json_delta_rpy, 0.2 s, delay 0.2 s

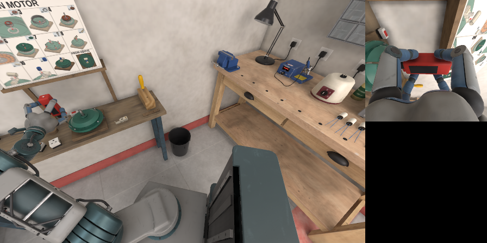R 692 -288 237, 45 -89 -4, -61 -35 71, 57, tips 0 -38 156, 39 0 156, 0 38 156, -40 0 157. Base. Head -78 48. Camera -43 86 701, 14 -66 -74, -98 -21 0

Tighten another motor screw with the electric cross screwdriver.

{"arm": {"position": {"x": 24.5, "y": -28.1, "z": -0.1}, "rotation": {"roll": -0.3, "pitch": -0.5, "yaw": -0.2}, "grip": 0.26}}
